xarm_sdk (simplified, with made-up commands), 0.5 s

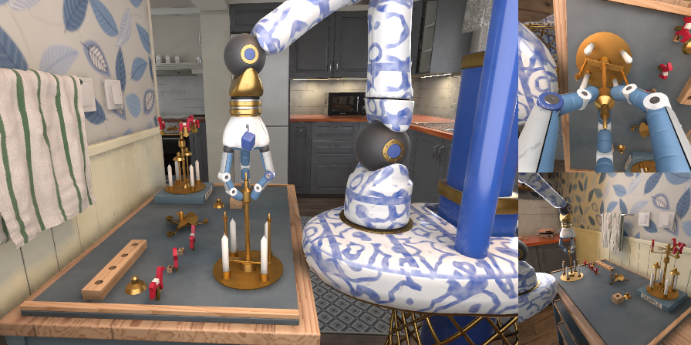R 351 88 1004, 1 0 -100, 91 -42 1, 18, tips 0 -17 145, 15 8 145, -15 9 145. Camera 321 668 1191, 1 -97 -25, -100 -1 -1
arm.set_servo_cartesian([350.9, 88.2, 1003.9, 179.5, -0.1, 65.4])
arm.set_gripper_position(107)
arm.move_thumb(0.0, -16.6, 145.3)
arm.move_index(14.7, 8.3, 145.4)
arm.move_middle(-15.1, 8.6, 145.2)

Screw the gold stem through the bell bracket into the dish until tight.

arm.set_servo_cartesian([350.6, 87.6, 1004.7, 180.0, -0.2, 1.3])
arm.set_gripper_position(15)
arm.move_thumb(0.0, -3.6, 138.3)
arm.move_index(-4.4, -0.7, 134.4)
arm.move_middle(3.1, -3.2, 134.1)
